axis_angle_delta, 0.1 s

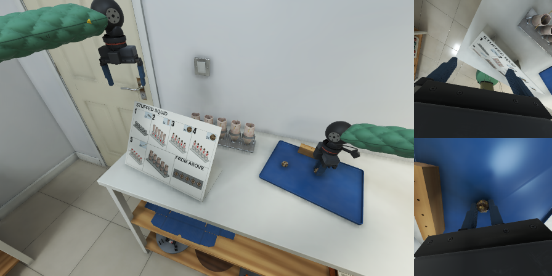R 680 -490 23, 0 0 -100, -98 17 0, 25. L 805 297 375, 0 0 -100, 0 -100 0, 110. Base. Camera 149 -1 641, 77 0 -63, 0 -100 0

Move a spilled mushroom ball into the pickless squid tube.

right position: 0.0 0.0 0.5; gripper: 2.5
left position: 0.0 0.0 0.0; rotation: -0.99 0.13 -0.06 0.1
base: 0.0 0.0 0.0
